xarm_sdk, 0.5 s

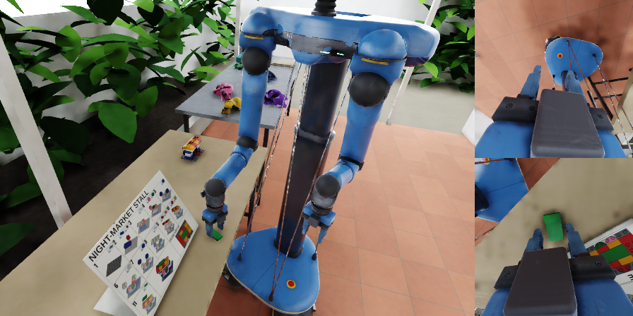R 409 -114 29, 0 0 -100, 100 -6 0, 49. L 260 230 146, 0 0 -100, 0 -100 0, 50. Base. Camera 967 424 898, -65 -52 -55, -65 76 5
right.set_servo_cartesian([408.6, -113.6, 29.1, 179.9, -0.2, 86.4])
right.set_gripper_position(439)
left.set_servo_cartesian([260.3, 230.0, 145.5, -179.9, 0.1, -0.1])
left.set_gripper_position(451)
base.move(0.0, 0.0, 0.0)

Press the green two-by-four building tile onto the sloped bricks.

right.set_servo_cartesian([409.3, -113.2, 13.7, 179.8, -0.2, 86.4])
left.set_servo_cartesian([260.4, 229.9, 145.5, -179.8, 0.1, -0.1])
base.move(0.1, 0.0, 0.0)
